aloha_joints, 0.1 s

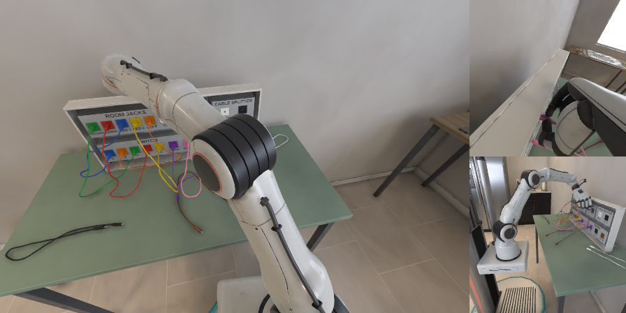R joints -38 30 65 -75 106 95, 685 276 229, 35 6 -93, 17 -98 0, 0, tips 24 50 155, 26 80 157, 9 64 89, -14 62 79, -32 60 72. Torso joints 390. Base. Camera 23 150 660, 71 -7 -70, -10 -100 0
[-0.668, 0.526, 1.142, -1.316, 1.851, 1.655, 0.00, 0.024, 0.050, 0.155, 0.026, 0.080, 0.157, 0.009, 0.064, 0.089, -0.014, 0.062, 0.079, -0.032, 0.060, 0.072, 0.390, 0.000, 0.000, 0.000]

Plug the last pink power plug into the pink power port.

[-0.667, 0.526, 1.142, -1.314, 1.851, 1.655, 0.06, 0.024, 0.044, 0.155, 0.025, 0.087, 0.157, 0.009, 0.063, 0.094, -0.014, 0.060, 0.081, -0.031, 0.057, 0.075, 0.390, 0.000, 0.000, 0.000]
